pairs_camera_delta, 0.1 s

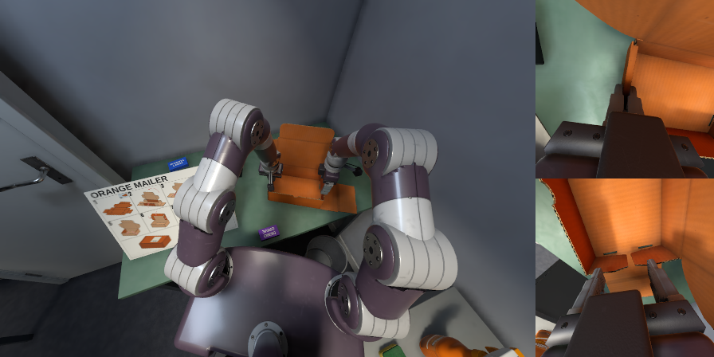R 244 24 766, 2 56 83, 19 -82 54, 70. L 20 -6 829, 6 33 94, 98 15 -12, 9. Base. Head 12 54. Camera 1520, 0 -58 -81

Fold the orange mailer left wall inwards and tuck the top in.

R: position x=-8 y=-1 z=+2 rotation rx=-0.1 ry=-0.7 rz=-0.1 | L: position x=-9 y=+1 z=+2 rotation rx=-0.5 ry=-0.5 rz=-0.2 grip=-4 | base forward=+0 left=+0 turn_left=+0.0
